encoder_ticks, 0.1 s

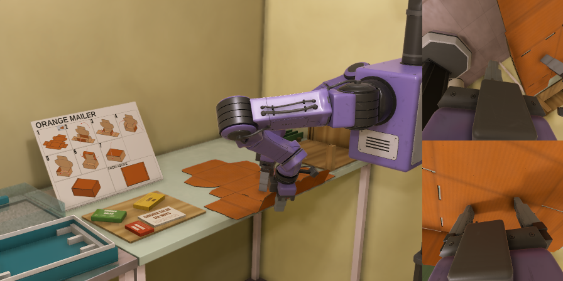R joints 85 13 62 72 73 67 -165, 548 -39 836, 8 4 -100, 45 -89 0, 92. L joints 87 52 52 131 21 59 -46, 366 127 850, 31 -22 -93, 70 -61 38, 0. Torso joints 826. Base. Camera -596 1466 1554, 65 -70 -29, -73 -69 1
3014,2194,2758,2864,2878,2807,175,92,3039,2640,2638,3539,2286,2716,1525,0,826,0,0,2048

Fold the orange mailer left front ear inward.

3002,2188,2755,2851,2876,2799,175,92,3054,2648,2640,3525,2325,2697,1499,0,825,0,0,2048
